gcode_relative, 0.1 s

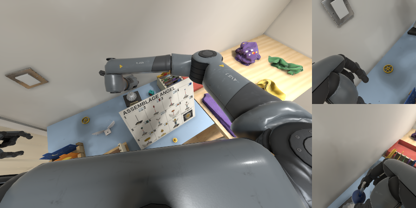R 542 114 169, 26 27 -93, 66 -75 -4, 12, tips 16 25 123, 25 64 125, 6 44 67, -13 42 60. L 240 539 220, 1 -16 -99, -100 -1 0, 28, tips 17 -16 124, 26 -76 125, 6 -44 74, -13 -40 67. Base. Head -7 61. Camera 115 -7 682, 48 -6 -88, -12 -99 0

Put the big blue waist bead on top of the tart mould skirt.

T1 G91 G1 X0.3 Y0.1 Z-13.3 A0.0 B0.0 C0.0 S0.0
T2 G91 G1 X0.0 Y0.0 Z0.0 A0.0 B0.0 C0.0 S27.4
